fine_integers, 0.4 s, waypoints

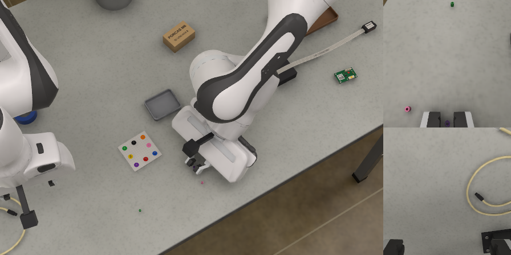R 413 -445 154, 4 2 -100, -29 -96 -3, 80. L 518 -114 17, 10 -72 -69, -99 -14 0, 12. Camera 913 -440 1248, -35 27 -90, 59 81 2
41317,-44464,15356,-30824,4607,-526,8000,51848,-11385,1669,18744,-16370,8120,1196

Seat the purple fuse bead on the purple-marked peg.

41320,-44458,15358,-30825,4605,-526,8000,51795,-11350,1719,18669,-16509,8024,317
